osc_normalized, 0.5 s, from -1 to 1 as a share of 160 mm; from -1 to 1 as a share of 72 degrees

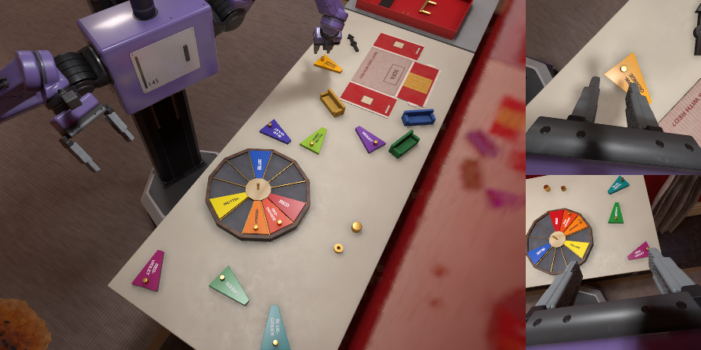R 386 -273 371, 61 20 -77, 36 -93 5, 94. L 172 601 101, -35 22 -91, 55 83 -1, 38. Base. Camera 979 -298 1029, -43 33 -84, 60 80 0

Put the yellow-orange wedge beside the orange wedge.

[0.000, 0.000, 0.000, 0.000, 0.000, 0.000, -1.00, -0.062, 0.077, -0.111, -0.004, 0.002, 0.060, 0.17, 0.000, 0.000, 0.000]
